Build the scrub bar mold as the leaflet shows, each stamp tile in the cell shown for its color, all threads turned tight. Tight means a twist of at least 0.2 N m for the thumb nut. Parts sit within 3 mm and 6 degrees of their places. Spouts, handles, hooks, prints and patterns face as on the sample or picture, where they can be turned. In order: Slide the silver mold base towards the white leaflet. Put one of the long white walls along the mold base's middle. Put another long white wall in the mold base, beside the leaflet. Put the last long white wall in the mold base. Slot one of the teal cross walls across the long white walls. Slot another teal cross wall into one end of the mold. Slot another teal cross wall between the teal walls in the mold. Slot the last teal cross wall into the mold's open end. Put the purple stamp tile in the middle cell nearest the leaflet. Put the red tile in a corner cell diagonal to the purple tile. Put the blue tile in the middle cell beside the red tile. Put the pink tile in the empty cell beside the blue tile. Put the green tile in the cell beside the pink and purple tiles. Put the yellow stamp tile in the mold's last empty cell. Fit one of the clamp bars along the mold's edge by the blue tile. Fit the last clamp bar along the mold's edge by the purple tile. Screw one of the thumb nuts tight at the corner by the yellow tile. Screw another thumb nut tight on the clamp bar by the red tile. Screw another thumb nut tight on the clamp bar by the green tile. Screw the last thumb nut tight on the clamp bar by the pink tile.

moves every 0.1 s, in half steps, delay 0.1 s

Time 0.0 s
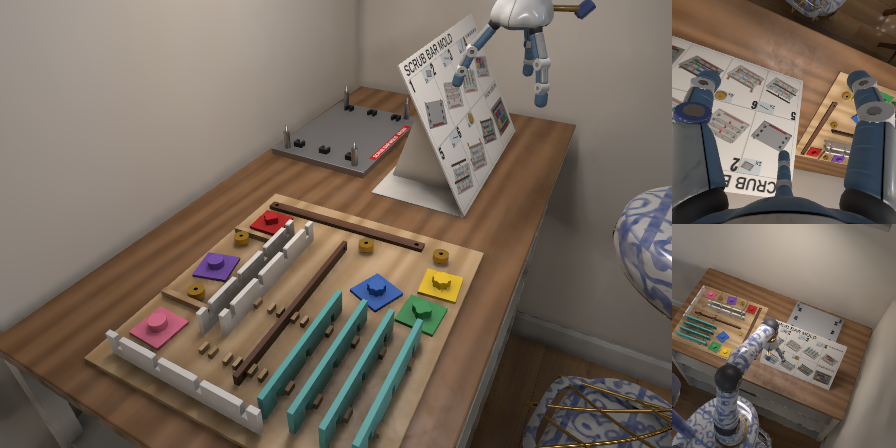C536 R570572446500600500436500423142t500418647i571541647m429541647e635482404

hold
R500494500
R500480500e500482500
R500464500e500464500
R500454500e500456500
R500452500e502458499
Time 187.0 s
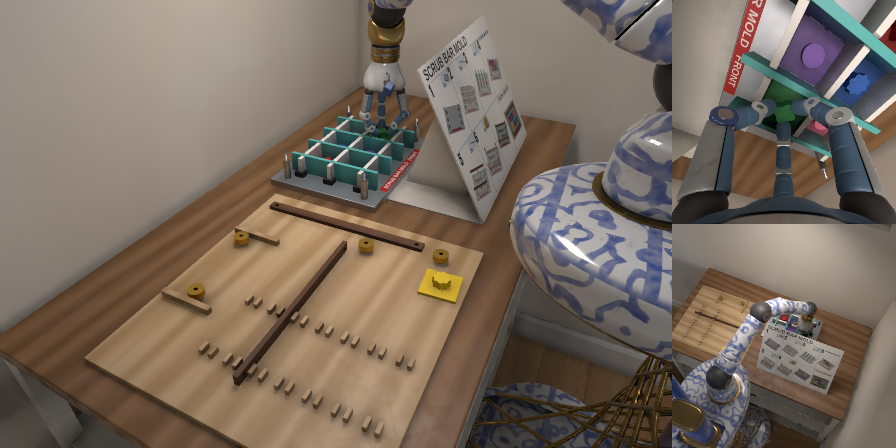C536 R524617498501600494413503548021t500481646i516508646m484509646e552511438

R500510500
R500508500
Rm510491494
Rt500515493i487489492m511490493
Rt500516493i485487491m513489492
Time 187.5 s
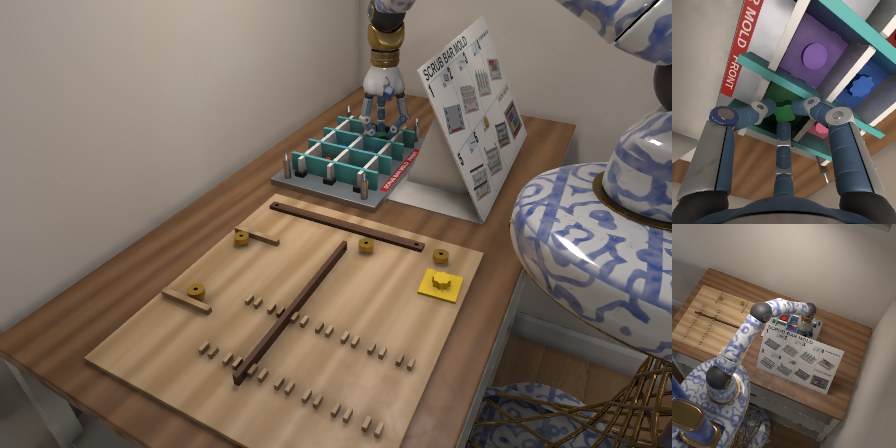C536 R524619498501600495413503548021t500481646i516508646m484509646e551512438

Rt500517492i484487490m514488491
R502500500t500509496i492493496m507494496
Rt500500499i500501500m499500500
Rt500499500i501501500m499501500
R500498500t500499500i501501500m498501500
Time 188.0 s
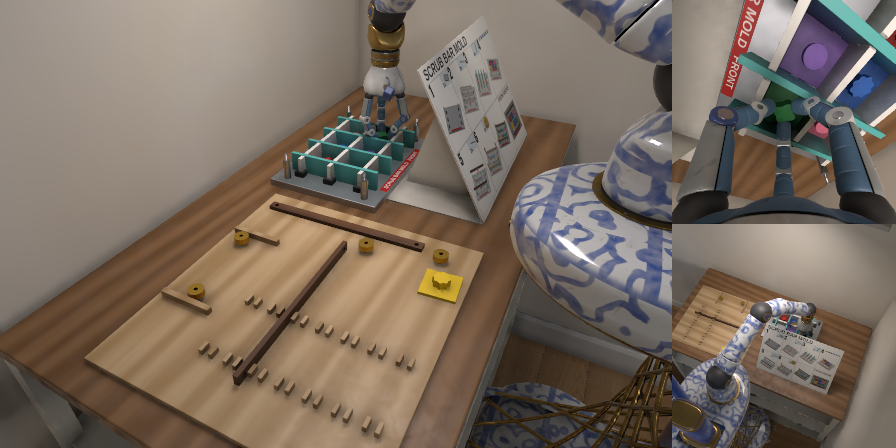C536 R524619498501600495413503548022t500480647i517508647m484509646e551512438

R500496502t500498500i502501500m498501500
R500494500t500497500m497501500
Ri502501500m497501500
R500498500
hold
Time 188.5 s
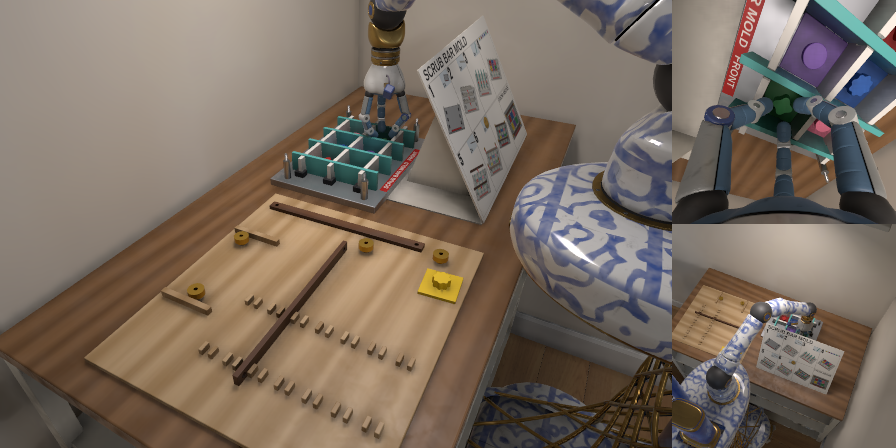C536 R524618498501600495413503548028t500476647i519510647m481510646e552511438

hold
hold
R500482500
R499464494t500498500i503502500m498501501
R486456468m497502501
R473460438500498500500t500498500
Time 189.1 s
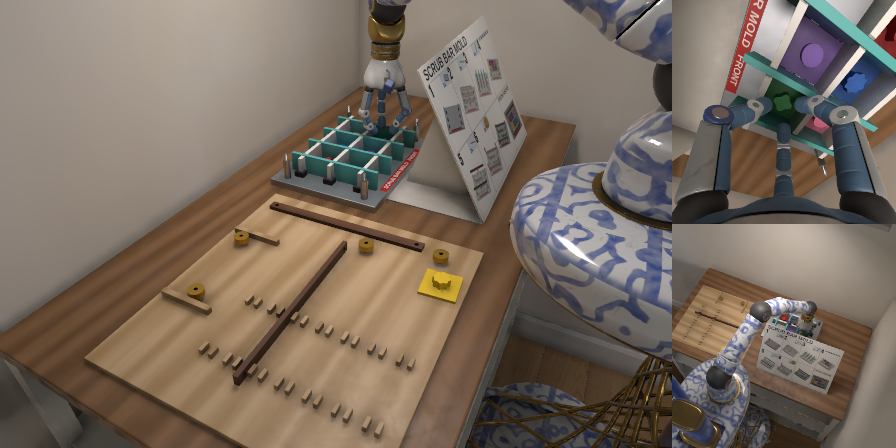C536 R524614498501600495413503548031t500475647i520511647m480511646e552509437

R466474416
R466490405500498500500t500499500i501501500m498501500e485460434
R469498401502496500500m499501500e486464431
R474500397e493466434
R480500396500498500500e498466439
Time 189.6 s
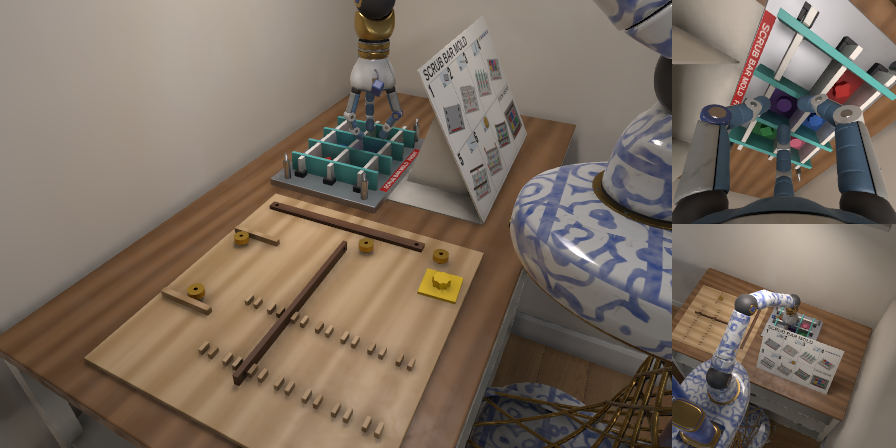C536 R516608475500600496411502546037t500473647i523513647m477513646e549497421

R486500395e502466440
R492500395500498500500e507468441
R500500395500496500500e513470441
R508500395500496500500e517470443
R513500396e520472444
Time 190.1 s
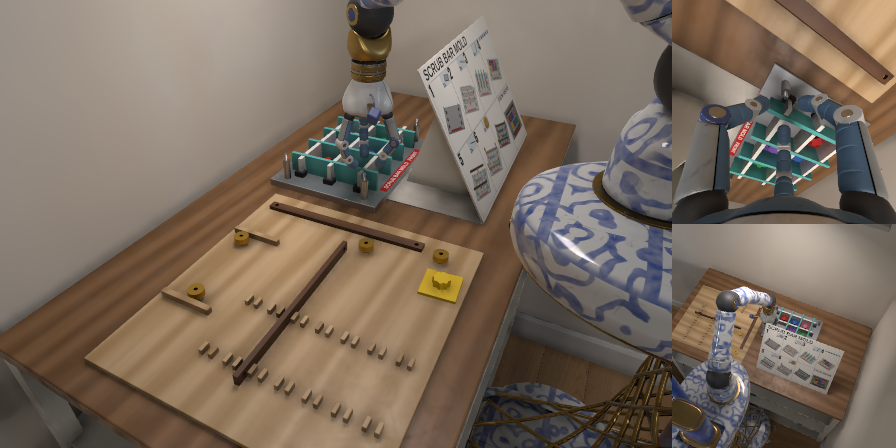C536 R513608446500600498410501544037t500473647i523513647m477513646e551488403

R521500396500498500500
R528502399500496500500
R534504402
R539506405500498498500
R544508408
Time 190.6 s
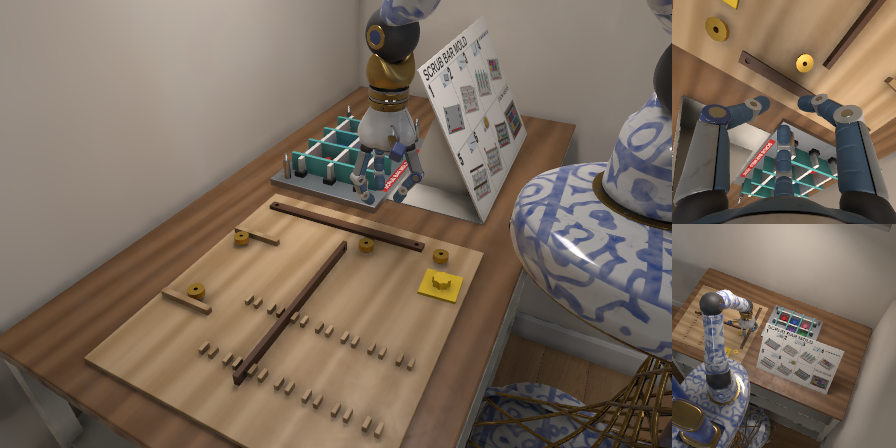C536 R519609417499600499409500542037t500473647i523513647m477513646e558480389

R548510409500498500500
R554514413500496500500
R556520421
R547526436
R537528454500498498500
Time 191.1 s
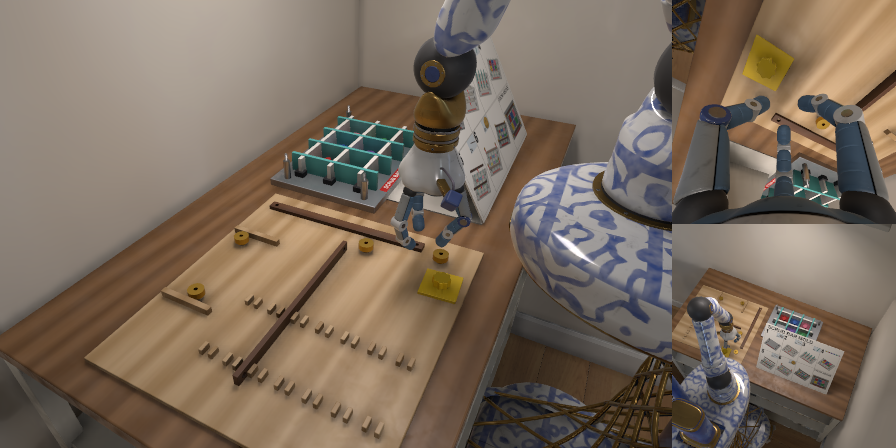C536 R533612393499600500408499540037t500473647i523513647m477513646e566475379

R523526474
R509522488500500500500
R503512497
hold
R500500500
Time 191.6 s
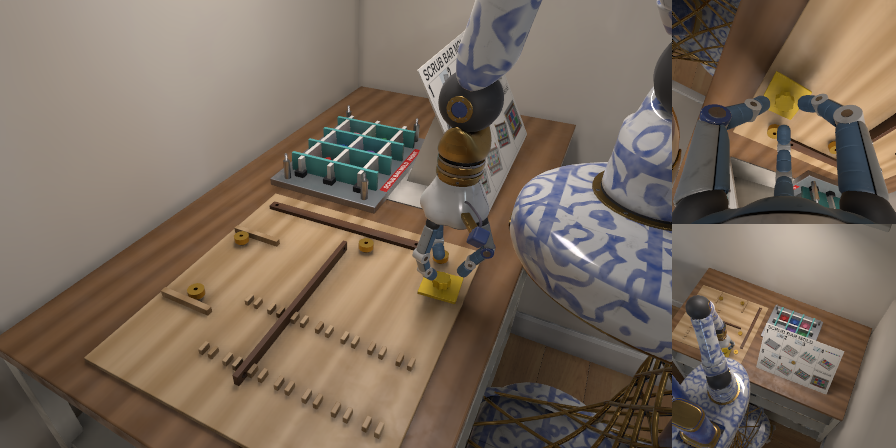C536 R539619386500600500408500539037t500473647i523513647m477513646e562478378

hold
R498502500
R498512500
R498524500
R498526500
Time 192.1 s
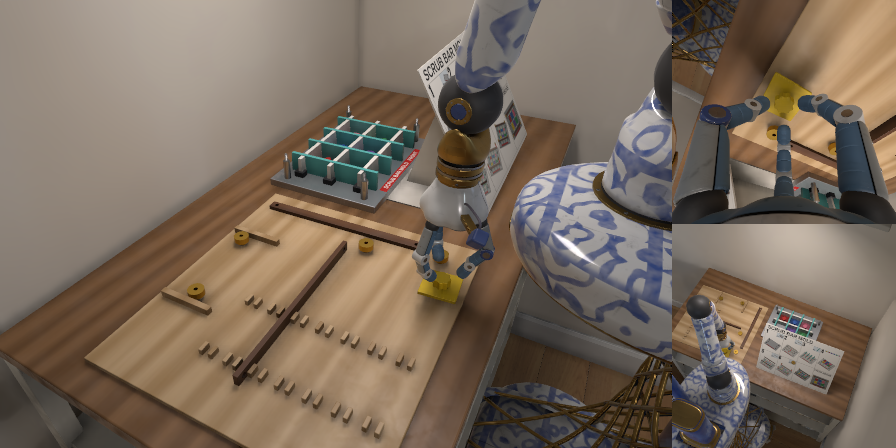C536 R539620385500600500408500539037t500473647i523513647m477513646e561478379

R498520500
R500510500
hold
hold
R500500500t500503500i497498500m502499500
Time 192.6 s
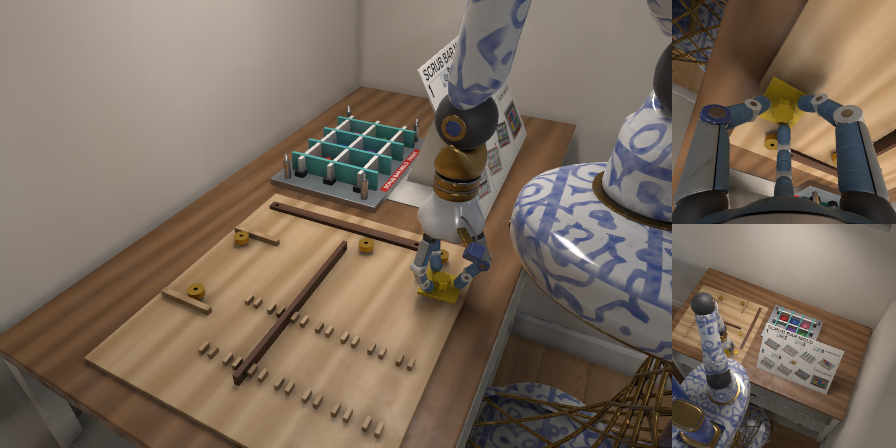C536 R539625385500600500408500539037t500473647i523513647m477513646e556482381

Rt500505500i495497500m504498500
Rt500505500i495497500
Rt500505500i495497499m504498500
Rt500505500i495497499m504498500
Rt500505500i495497500m504498500
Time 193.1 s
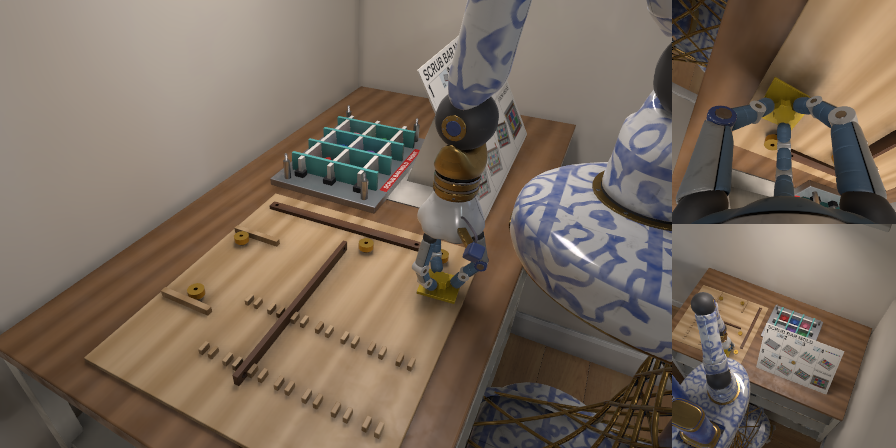C536 R539625385500600500408500539026t500479647i518510647m481511646e556482382

Rt500501500i499500500m502499500
Rt500506497i493496496m507496496
Rt500511494i486492491m514492492
Rt500516492i480489488m519489489
Rt500510495i487493493m512493493
Rm512493494
